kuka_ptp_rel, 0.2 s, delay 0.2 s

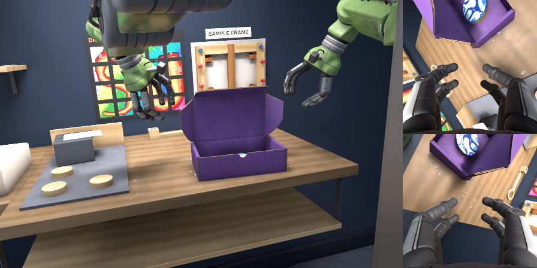R joints 13 -1 64 40 60 -105 -16, 627 -201 175, 34 40 -85, 69 51 51, 45, tips 19 -30 146, 18 31 146, -18 31 147, -18 -30 146. L joints 12 4 65 30 60 -102 -22, 644 199 175, 33 -41 -85, -65 56 -52, 45, tips 18 30 146, 18 -30 147, -18 -30 146, -18 30 147. Torso joints 806. Base. Camera -192 231 320, 95 -16 -26, -18 -98 -6

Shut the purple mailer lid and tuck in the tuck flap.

R: PTP_REL {A1 -0.02, A2 0.30, A3 -0.23, A4 -0.19, A5 -0.07, A6 0.11, A7 -0.07}
R: GRIP(44.9)
L: PTP_REL {A1 -0.03, A2 0.32, A3 -0.28, A4 -0.17, A5 -0.07, A6 0.11, A7 -0.06}
L: GRIP(44.8)
